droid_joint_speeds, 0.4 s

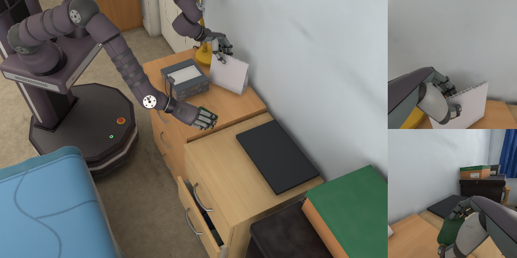R joints -17 57 -41 88 140 36 -93, 781 -148 75, 45 54 -71, 88 -42 23, 67, tips 16 2 139, 21 80 140, 4 87 141, -13 94 136, -27 80 121. L joints -15 50 -8 78 100 -41 -36, 782 132 134, 54 -21 -82, -37 -93 -1, 15, tips 15 -27 139, 21 -56 140, 4 -56 141, -13 -55 137, -28 -54 121. Torso joints 410. Camera 1047 -1048 1169, -20 59 -78, 94 33 0

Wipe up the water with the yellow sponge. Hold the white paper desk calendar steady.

[0.00, 0.00, 0.00, 0.00, 0.01, 0.01, 0.00, 0.55, 0.000, 0.000, 0.000, 0.000, 0.000, 0.000, 0.000, 0.000, 0.000, 0.000, 0.000, 0.000, 0.000, 0.000, 0.000, 0.00, 0.00, 0.00, 0.00, 0.00, 0.00, 0.00, 1.00, 0.000, 0.000, 0.000, 0.000, 0.000, 0.000, 0.000, 0.000, 0.000, 0.000, 0.004, 0.000, 0.000, 0.000, 0.000, 0.000]
